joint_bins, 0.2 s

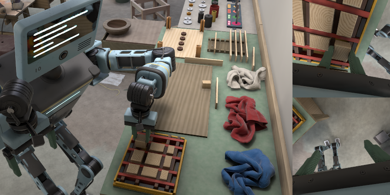R joints 22 137 42 106 139 -93 42, 414 -278 272, 0 0 -100, 0 -100 0, 110. L joints 135 28 -84 104 100 -98 9, 491 95 88, 1 0 -100, -92 -38 -1, 37. Torso joints 261. Base. Camera 999 -546 930, -47 62 -62, 80 60 -1

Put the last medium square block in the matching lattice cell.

128 128 128 128 128 128 128 255 127 128 128 128 127 129 128 1 128 128 128 128
